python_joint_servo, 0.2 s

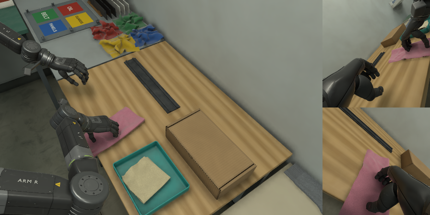R joints 59 28 -92 112 20 -84 90, 412 -45 16, 1 0 -100, 100 0 1, 68, tips 14 4 124, 21 88 125, 4 88 125, -12 83 122, -27 84 109. L joints 86 71 -120 120 -12 -12 89, 429 205 97, 32 -26 -91, -70 58 -41, 28, tips 15 -25 124, 21 -68 126, 4 -69 125, -13 -69 122, -28 -71 109. Torso joints 366. Base. Camera 298 -649 841, 36 55 -76, 84 -54 0
right.servo_j([1.035, 0.492, -1.605, 1.962, 0.356, -1.464, 1.570])
right.gripper.move(0.068)
right.move_thumb(0.014, 0.004, 0.124)
right.move_index(0.021, 0.088, 0.125)
right.move_middle(0.004, 0.088, 0.125)
right.move_ring(-0.012, 0.083, 0.122)
right.move_little(-0.027, 0.084, 0.109)
left.servo_j([1.506, 1.246, -2.089, 2.088, -0.217, -0.209, 1.562])
left.gripper.move(0.028)
left.move_thumb(0.015, -0.025, 0.124)
left.move_index(0.021, -0.068, 0.126)
left.move_middle(0.004, -0.069, 0.125)
left.move_ring(-0.013, -0.069, 0.122)
left.move_little(-0.028, -0.071, 0.109)
torso.move(0.366)
base.move(0.000, 0.000, 0.000)

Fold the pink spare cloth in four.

right.servo_j([1.025, 0.488, -1.609, 1.969, 0.337, -1.488, 1.589])
right.gripper.move(0.069)
right.move_thumb(0.015, 0.004, 0.125)
right.move_index(0.021, 0.088, 0.126)
right.move_ring(-0.013, 0.083, 0.122)
left.move_thumb(0.015, -0.024, 0.124)
left.move_little(-0.028, -0.072, 0.109)
